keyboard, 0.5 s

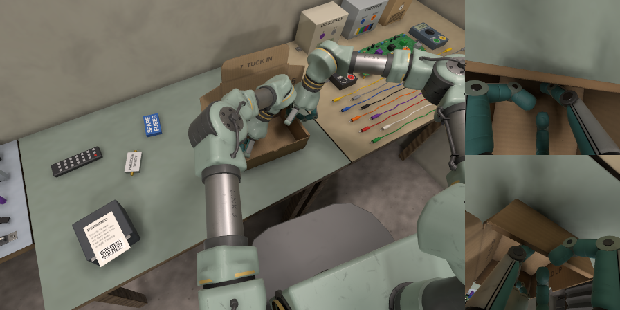R 194 710 564, -23 97 -10, 46 1 -89, 9, tips 0 0 147, 16 9 109, -16 10 108. L 17 738 476, -46 86 -20, -81 -32 48, 12, tips 0 4 149, 16 -9 109, -17 -9 108. Base. Camera 763, 1 85 52, 100 -1 0

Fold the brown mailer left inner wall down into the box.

R> a1 z5 thumb 0 1 0 index 1 0 -1 L> d2 z7 thumb 0 -2 -1
